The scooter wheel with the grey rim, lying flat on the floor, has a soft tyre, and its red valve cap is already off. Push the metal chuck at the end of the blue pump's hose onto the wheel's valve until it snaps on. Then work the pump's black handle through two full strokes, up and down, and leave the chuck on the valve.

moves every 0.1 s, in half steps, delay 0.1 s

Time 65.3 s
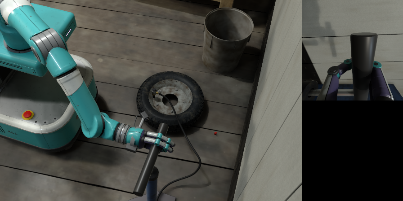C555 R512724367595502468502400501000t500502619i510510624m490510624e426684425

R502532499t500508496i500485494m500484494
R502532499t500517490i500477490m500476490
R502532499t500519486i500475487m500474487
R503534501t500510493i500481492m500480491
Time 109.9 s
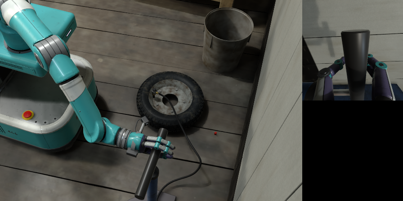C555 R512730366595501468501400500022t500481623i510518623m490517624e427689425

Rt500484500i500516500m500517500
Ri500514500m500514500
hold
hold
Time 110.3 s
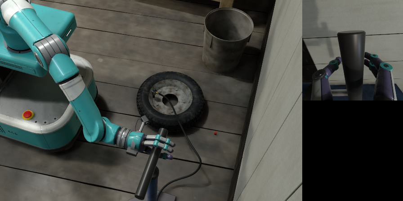C555 R512730367595500468500400500049t500467623i510531623m490531624e426689425

hold
R498502501t500496500i500504500m500504500
R483502506t500491500i500508500m500509500
R465500510
R443500518
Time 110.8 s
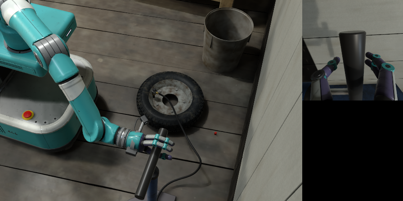C555 R511730367595500468500400500059t500462623i510537624m490536624e426687425

R426500524
R413500529
R410500532500498500500
R411500532
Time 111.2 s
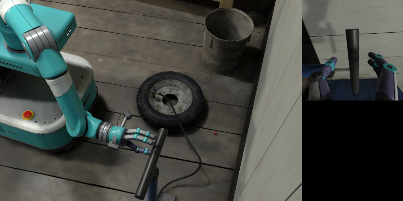C555 R496730372595500468500400500069t500457623i510541623m490542623e420677423

R421500528
R439500520
R458500513
R479500507
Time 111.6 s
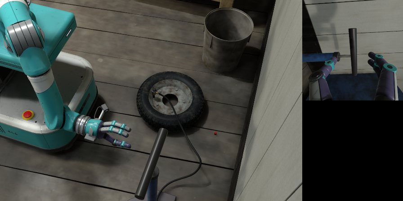C555 R480730377595501468501400500070t500457623i510541623m490542623e413670421

hold
R498502501
hold
R500500500
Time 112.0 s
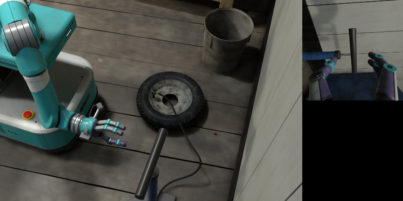C555 R477730378595500469500400500070t500457623i510541623m490542623e411669420

hold
hold
hold
hold
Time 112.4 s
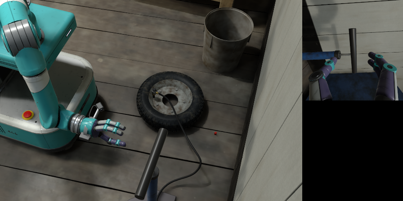C555 R477730378595500469500400500070t500457623i510541623m490542623e411669420

hold
hold
hold
hold
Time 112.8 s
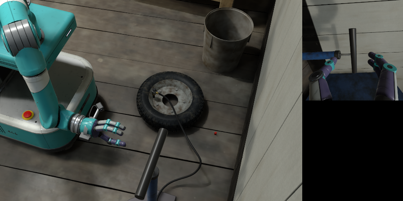C555 R477730378595500469500400500070t500457623i510541623m490542623e411669420

done
